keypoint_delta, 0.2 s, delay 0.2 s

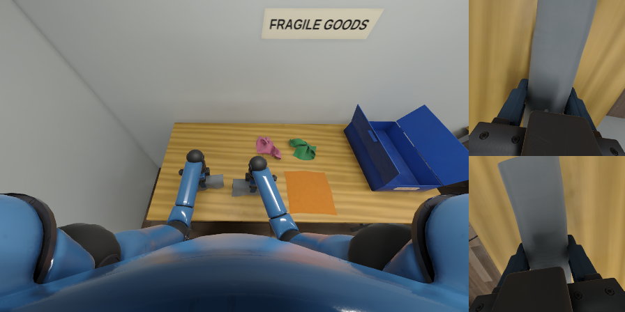R 101 808 317, 0 100 -3, 6 3 100, 56. L -173 826 351, 1 100 -8, 8 -8 -99, 55. Base. Head 0 58. Camera 902, 0 85 53, 100 0 0

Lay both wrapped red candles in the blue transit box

R551473469504506533500494511 L501471474496506527500495508 B500500500
